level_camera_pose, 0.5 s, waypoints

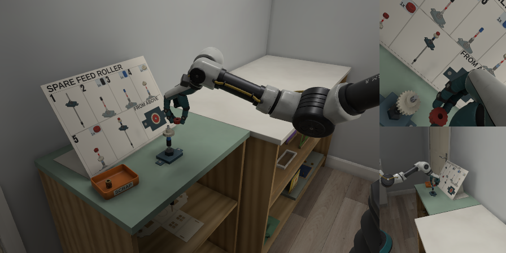R -45 402 833, 0 100 1, -87 0 49, 20, tips 15 27 124, 25 61 126, 6 63 125, -10 41 57, -22 41 51. Base. Camera 524, 0 46 89, 100 1 0
R489601458500600501413500549020t500500500i500500500m500500500r500500500l500500500 B500500500

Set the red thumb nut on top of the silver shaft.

R484592451500600500401500515005t502517495i497490496m500495498r500502499l501499501
